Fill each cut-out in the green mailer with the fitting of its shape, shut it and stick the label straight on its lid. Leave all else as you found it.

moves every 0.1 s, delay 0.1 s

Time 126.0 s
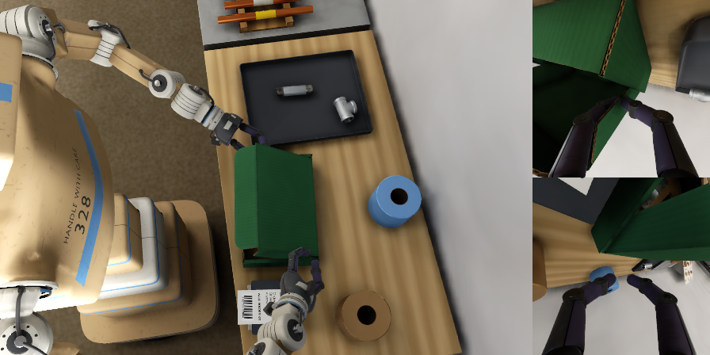C570 R526758298524568569438456565015t500484646i500516646e466711217 L501772362583533455534532588000t500507645i500493647e395746425

R489492551492493511500
R485496543494495509500
R485503526496497506500
R486508512498498503500
R488510503
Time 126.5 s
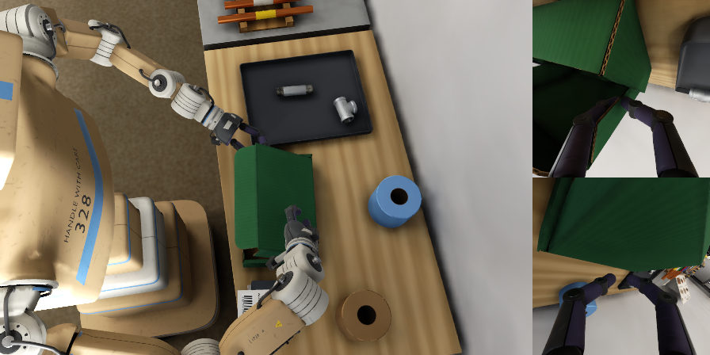C570 R520759317508577563439453564015t500484646i500516646e474705237 L501772362583533455535532588000t500507645i500492647e395747425

R490509500
R494505499
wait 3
Lt500488495i500528483
R499498499
R499498498
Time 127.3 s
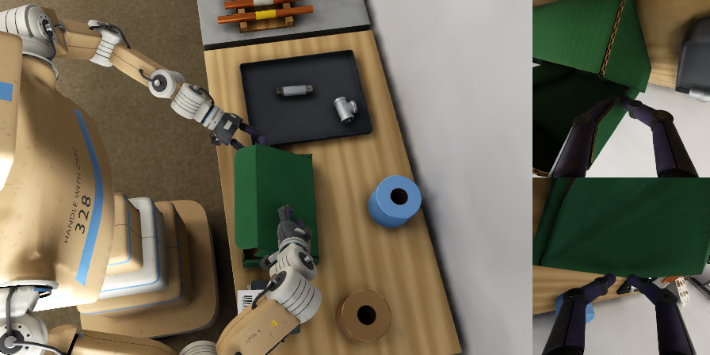C570 R517762317508577563439453564015t500484646i500516646e473708235 L501772362583533455535532588000t500507645i500493647e395747425

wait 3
Lt500493497i500518491
Lt500499500i500503499
Lt500502500i500498500
Lt500504500i500497500
Lt500508500i500492499
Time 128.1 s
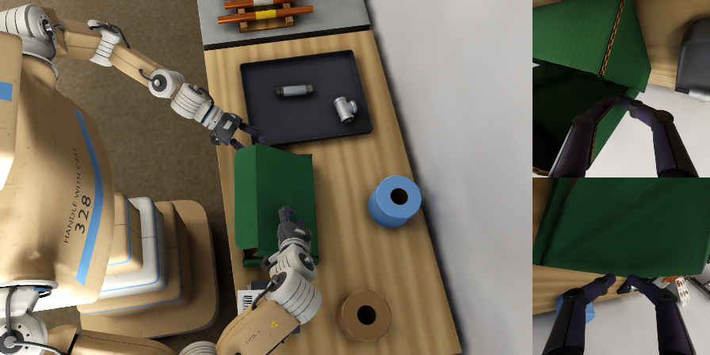C570 R517762317508577563439453564015t500484646i500516646e473708235 L501773362583533455534532588003t500509645i500490648e395746425

Lt500510500i500492498
Lt500505500i500495499
hold
hold
Li500501500
L494498499t500500501
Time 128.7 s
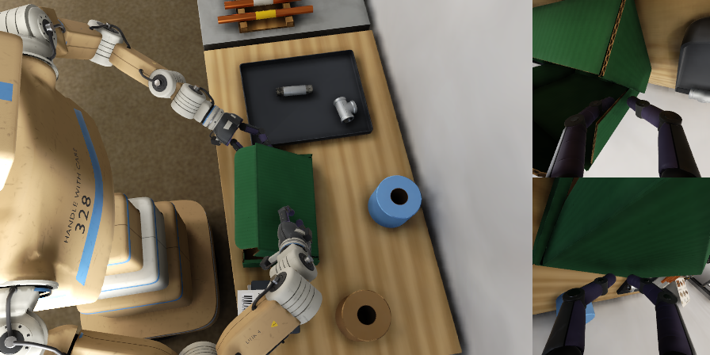C570 R517762317508577563439453564015t500484646i500516646e473708235 L501773362583533455535533588016t500516645i500483646e395746425

L483499497
L473500495
L467500495
L467497503
L473493521500501502500
